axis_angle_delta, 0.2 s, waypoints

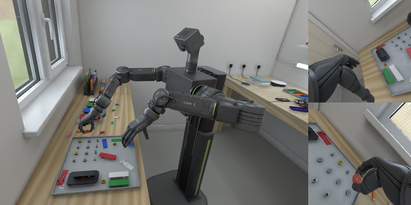R 628 -115 908, 1 0 -100, 100 -9 1, 23, tips 12 21 104, 20 56 105, 6 57 105, -9 36 47, -18 35 43. L 476 273 1083, 0 0 -100, -100 0 0, 81, tips 13 10 103, 18 -89 104, 3 -90 105, -11 -90 102, -24 -88 86. Base. Camera 694 829 1525, -41 -81 -42, -90 42 8

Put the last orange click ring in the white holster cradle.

right position: -2.0 -8.3 -0.1; rotation: -0.04 0.08 -1.00 6.5; gripper: 0.8; thumb: 0.1 1.0 -0.2; index: 0.0 -0.4 -0.1; middle: 0.0 -0.5 -0.2; ring: 0.0 0.0 0.0; little: 0.0 0.0 -0.1
left position: 0.0 0.0 0.0; rotation: 0.96 -0.10 0.26 0.1
base: 0.0 0.0 0.0
